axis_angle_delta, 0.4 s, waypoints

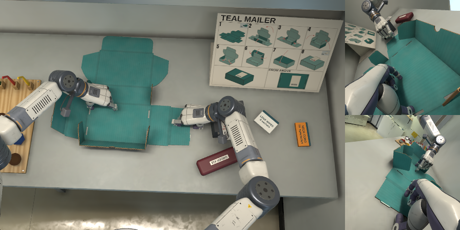R 560 -252 829, 1 21 -98, 3 98 21, 28, tips 17 17 106, 16 76 107, 6 43 74, -10 40 66, -22 39 60. L 619 60 836, 0 0 -100, 3 100 0, 47, tips 15 -4 123, 15 -89 124, 6 -44 74, -10 -40 66, -21 -39 60. Base. Camera 104 -216 2201, 34 1 -94, 4 -100 0

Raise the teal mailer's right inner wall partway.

right position: 0.4 1.2 -1.4; rotation: -0.17 0.89 -0.42 0.2; gripper: 2.7; thumb: 0.0 0.0 0.0; index: 0.0 0.0 0.0; middle: 0.0 0.0 0.1; ring: 0.0 0.0 0.0; little: 0.1 0.0 -0.1
left position: 0.0 0.1 -2.2; rotation: -0.07 0.97 -0.22 0.6; gripper: 3.2; thumb: -0.2 -1.1 0.1; index: 0.0 0.1 0.1; middle: 0.0 0.0 0.1; ring: -0.1 0.0 0.0; little: 0.0 0.0 0.0
base: 0.0 0.0 0.0
